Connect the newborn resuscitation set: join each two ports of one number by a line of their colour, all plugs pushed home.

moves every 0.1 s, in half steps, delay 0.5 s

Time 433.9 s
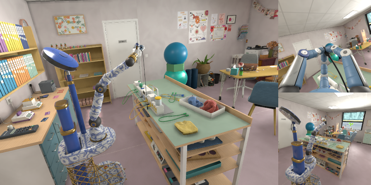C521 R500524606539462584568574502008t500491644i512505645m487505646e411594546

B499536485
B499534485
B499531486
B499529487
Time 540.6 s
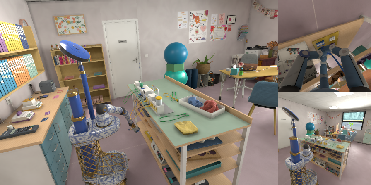C521 R464829714526584547531446578000t500499639i511499643m489502643e428706648

R483416495490484500500t500493504i497504500m502501500
R474416492486478498500t500494504i497502500m502501500
R483452495t500493505i499504502m500502501
R496488499496496501500t500497502i497501499m503500499
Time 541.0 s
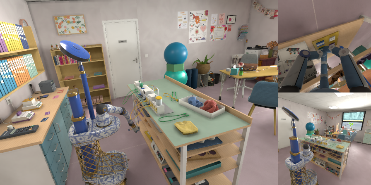C521 R464829714526584547531446578000t500499639i510499644m491503644e428706648

Rt500503498i493497496m507496496
Rt500499501i501500501m499501501
Ri502501502
hold
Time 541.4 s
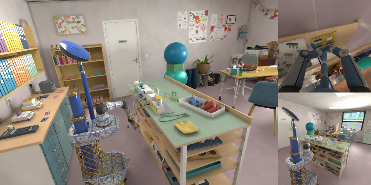C521 R461815714523586546525449582001t500496642i510502645m490504646e433685655

hold
hold
hold
hold
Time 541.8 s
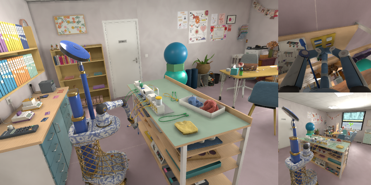C521 R460812713521587544521452585001t500491645i507504645m493504645e433683656

hold
hold
hold
R495492495502512500500t500495500i505503500m495502500
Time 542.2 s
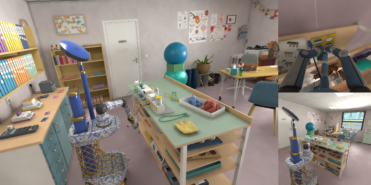C521 R460812713521587544521452585005t500489647i509505647m491505647e433683656

R488484490502524498500t500489500i510506500m490505500
R483476483502536498500t500485500i513508500m487508500
R481468481505544495500t500485500i513508500m487508500
R480466479507546495500
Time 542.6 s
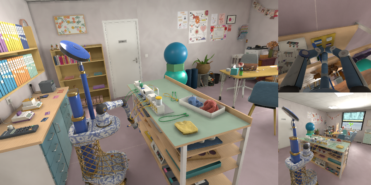C521 R460812713521587544522452585005t500489647i509505647m491505647e433683656

R482468479507546495500
R485476484505538495500t500499500
R488482488503526495500
R493490493501512496500
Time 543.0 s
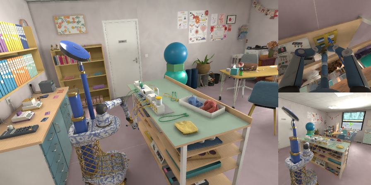C521 R458810711527587542531451581019t500482647i515509647m485508646e426678661

R498498498502504498500
hold
hold
hold
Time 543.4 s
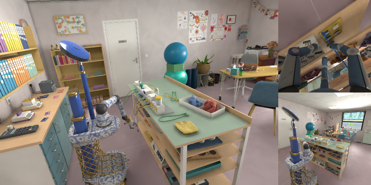C521 R454803706544584533556446563044t500470647i526515647m474515646e411672667

R500502500
R500514500e500514500
R500530500e500530500
R500540498e500540500
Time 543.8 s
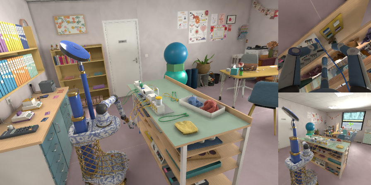C521 R454802705547582532559444559044t500470647i526515647m474515646e407672668

R500540500e500542500
R500534500e500534502
R500520500e500518500
Re500506500
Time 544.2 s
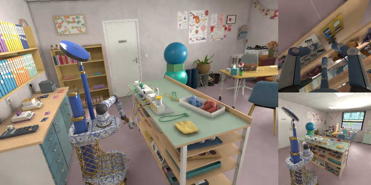C521 R454802705547582532558444559044t500470647i526515647m474515646e407673668

hold
hold
hold
hold
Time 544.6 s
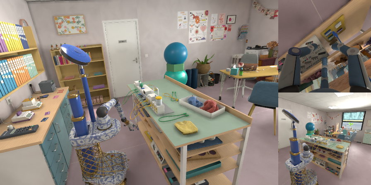C521 R454812705547582532558444559044t500470647i526515647m474515646e407682668

hold
hold
hold
hold
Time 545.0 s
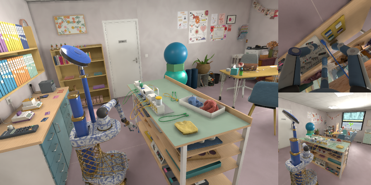C521 R454812705547582532558444559044t500470647i526515647m474515646e407683668

hold
R522514498496500501500
R546528498494500499500
R561538498494500499500
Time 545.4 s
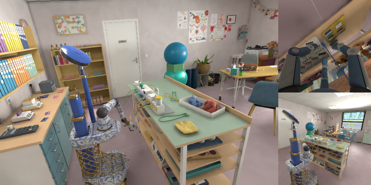C521 R454812705547582532558444559044t500470647i526515647m474515646e407683668

R563542500494500499500
R550542506
R530536509498500500500
R513522506
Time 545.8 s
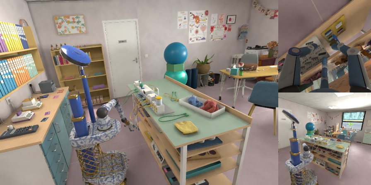C521 R456814705547583531559445559044t500470647i526515647m474515646e408684668

hold
R500500502
hold
hold
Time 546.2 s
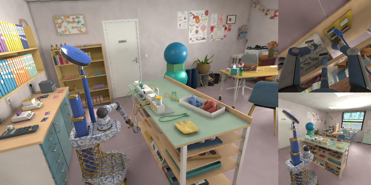C521 R468823705547584527559447562044t500470647i526515647m474515646e410698665

hold
hold
hold
hold
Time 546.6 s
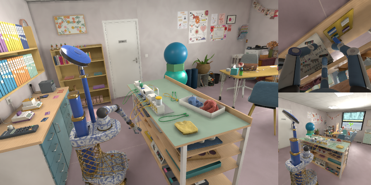C521 R470826705547584526559448562044t500470647i526515647m474515646e408703663

R482490491
R461480484
R444470479
R435468474
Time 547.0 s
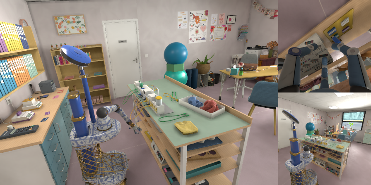C521 R470826706547584526559448562044t500470647i526515647m474515646e408703663

R443472477
R459480484
R478490491
hold
